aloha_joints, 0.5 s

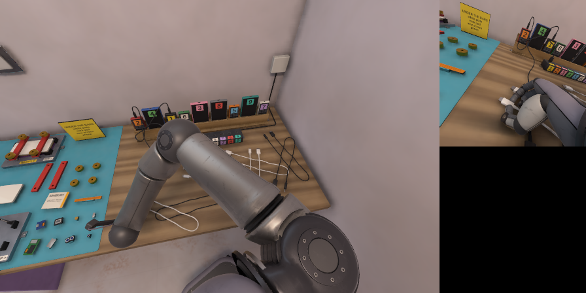R joints 97 -5 45 99 46 75 0, 480 83 849, 38 31 -87, 70 -71 5, 1, tips 15 28 90, 16 48 91, 5 37 59, -8 34 53. Torso joints 817. Base. Head -35 52. Camera 112 -44 1482, 50 -36 -79, -58 -81 0
[1.691, -0.091, 0.782, 1.723, 0.808, 1.307, -0.003, 0.02, 0.015, 0.028, 0.090, 0.016, 0.048, 0.091, 0.005, 0.037, 0.059, -0.008, 0.034, 0.053, 0.817, 0.000, 0.000, 0.000, -0.619, 0.909]

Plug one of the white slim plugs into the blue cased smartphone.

[1.758, -0.065, 0.819, 1.783, 0.847, 1.323, -0.024, 0.00, 0.015, 0.035, 0.087, 0.016, 0.041, 0.088, 0.005, 0.037, 0.055, -0.008, 0.034, 0.050, 0.817, 0.000, 0.000, 0.000, -0.618, 0.908]
